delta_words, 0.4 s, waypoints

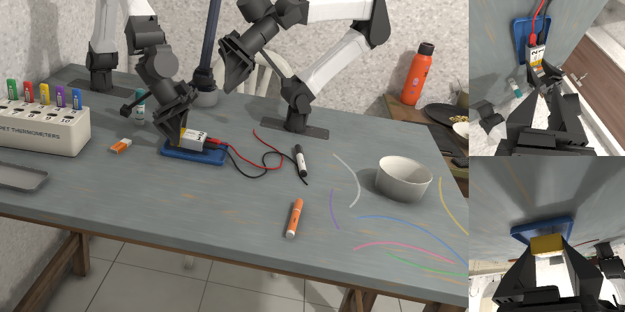R -77 518 954, 62 78 -8, 15 -2 99, 50. L 35 393 995, -63 61 -48, -5 -65 -76, 24. Camera 550, 6 50 86, 99 -12 0

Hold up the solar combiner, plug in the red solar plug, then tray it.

R right 4 down 13 near 4 tipnear 1 close 10 L right 0
